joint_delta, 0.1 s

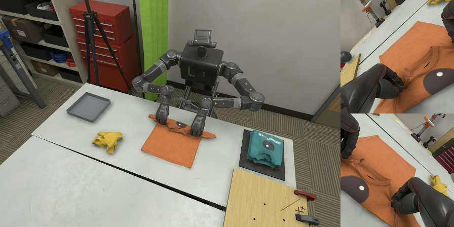R joints 85 30 -61 109 43 -96 60, 578 -89 21, -3 0 -100, 100 6 -3, 0, tips 16 36 125, 22 50 126, 3 49 126, -13 47 121, -28 49 109. L joints 107 39 -89 109 58 -77 69, 587 118 21, -3 0 -100, -100 7 3, 0, tips 15 -40 125, 26 -51 126, 3 -50 126, -13 -47 121, -28 -49 109. Torso joints 101. Base. Camera 1369 230 1026, -64 -23 -73, -36 93 2

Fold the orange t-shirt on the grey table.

R500500500500499500500500t503534484i497480491m501491495r500500500l500500500 L500500500500499500500500t504465483i493518492m502510494r500500500l500500500 B500500500
